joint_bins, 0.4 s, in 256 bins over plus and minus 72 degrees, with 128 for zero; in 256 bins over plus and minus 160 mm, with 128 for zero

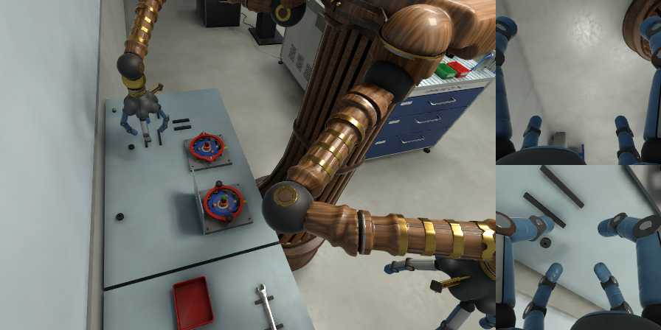R joints 51 96 -113 107 90 -66 -22, 645 -278 969, -1 0 -100, 23 97 0, 87, tips 0 -57 179, 50 0 179, 0 49 179, -50 0 179. L joints 16 75 80 127 -83 -107 -21, 211 687 1110, 0 0 -100, 50 -87 0, 195, tips 0 110 179, 110 0 179, 0 -110 179, -110 0 179. Torso joints 413. Base. Camera 744 600 1763, -37 -53 -77, -87 48 9

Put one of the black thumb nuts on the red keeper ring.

123 121 128 102 132 127 85 66 128 140 128 116 128 128 128 117 128 139 128 128 128 128 129 128 129 128 128 255 128 128 128 128 128 128 128 128 128 128 128 128 130 128 128 128
